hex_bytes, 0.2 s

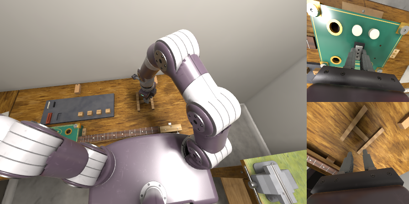R -29 677 389, 0 100 0, 49 0 87, 31. L -532 707 147, -5 100 2, -99 -5 -14, 19. Base. Camera 785, 0 88 48, 100 0 0

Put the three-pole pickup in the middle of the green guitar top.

7FC8017FF800800800ABA80B7F482E78C7B1801FF9800800800
